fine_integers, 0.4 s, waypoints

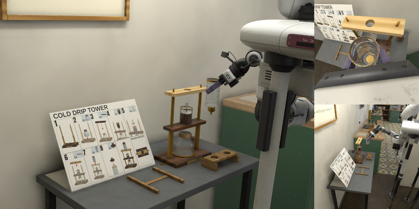R 648 -66 338, 60 44 -67, 59 -81 0, 56. Base. Camera -624 1026 679, 81 -53 -24, -53 -84 5
64840,-6564,33794,-25329,-8310,-11181,5642,0,0,0

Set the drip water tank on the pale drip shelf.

71909,-4160,45933,-27579,-3597,-12277,4641,-15,12,3
